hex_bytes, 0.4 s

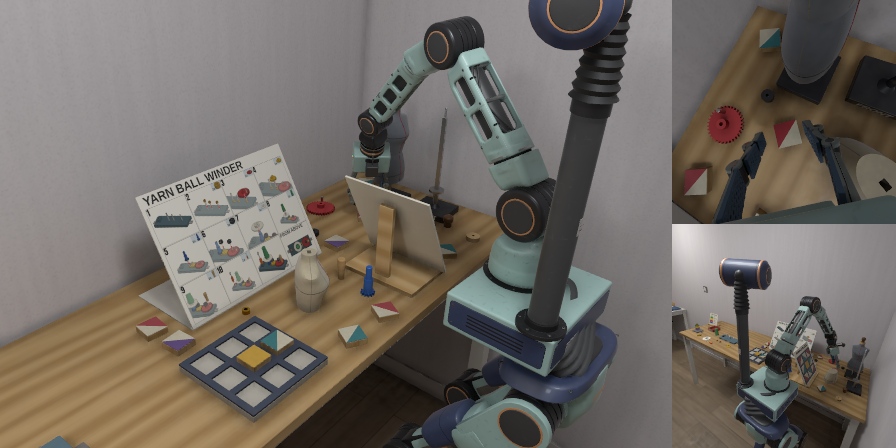R 108 760 1574, -1 93 37, 100 0 3, 66. Base. Camera 832, 1 48 88, 100 -3 0

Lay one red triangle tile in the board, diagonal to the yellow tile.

7BB80C8C6800800800860800800800
